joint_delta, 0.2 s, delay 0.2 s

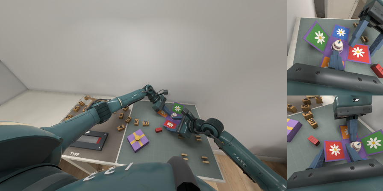R joints 29 35 -49 110 -126 55 -31, 456 -35 850, 35 64 -68, 94 -25 24, 66. L joints 55 15 -60 53 -78 70 -80, 542 -11 836, -13 -76 -63, -99 17 -1, 0. Torso joints 397. Base. Camera 109 26 1333, 72 23 -65, 30 -95 0

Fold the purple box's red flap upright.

R558493516466554533480499 L499499498497498499500500
